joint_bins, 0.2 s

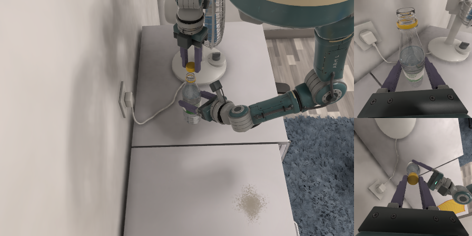R joints 85 -11 -96 72 -94 84 -154, 301 90 1120, 0 1 -100, -84 54 0, 30. L joints -18 3 9 92 75 -55 89, 308 94 977, 58 -68 -44, -76 -65 0, 56. Torso joints 777. Camera 303 762 1813, 5 -58 -82, -100 0 -6

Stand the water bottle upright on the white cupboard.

128 128 128 128 128 128 128 0 129 129 126 127 128 126 127 159 128
